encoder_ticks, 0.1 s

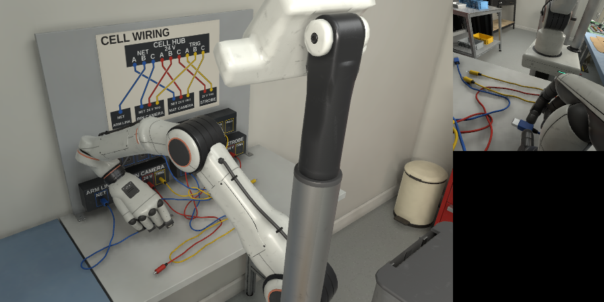R joints -14 43 74 -61 135 153, 562 29 26, 0 -43 -90, -100 0 0, 1, tips 24 50 154, 26 82 156, 9 62 93, -14 58 83, -30 58 75. Torso joints 429. Base. Camera -288 468 772, 69 -55 -47, -62 -79 1
1890,2535,2887,1352,3579,3793,1,24,50,154,26,82,156,9,62,93,-14,58,83,-30,58,75,429,0,0,2048

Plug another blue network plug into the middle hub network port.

1891,2526,2878,1327,3611,3767,0,25,52,153,26,80,155,9,63,90,-15,59,81,-30,58,73,429,0,0,2048
